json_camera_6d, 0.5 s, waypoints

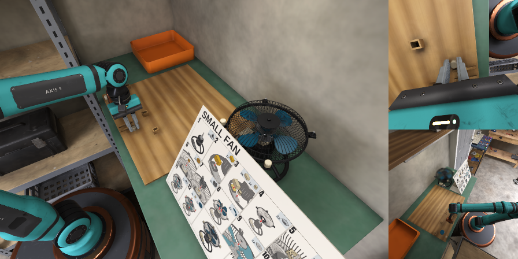R -241 -10 841, 16 78 60, -85 42 -32, 17. Base. Camera 637, -5 -67 -74
{"arm": {"position": [-0.241, -0.010, 0.841], "rotation": [0.503, 0.462, -0.730, -0.849, 0.422, -0.318], "gripper": 0.017}, "base": [0.000, 0.000, 0.000]}

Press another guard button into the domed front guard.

{"arm": {"position": [-0.230, -0.030, 0.817], "rotation": [0.512, 0.464, -0.723, -0.844, 0.428, -0.323], "gripper": 0.000}, "base": [0.000, 0.000, 0.000]}
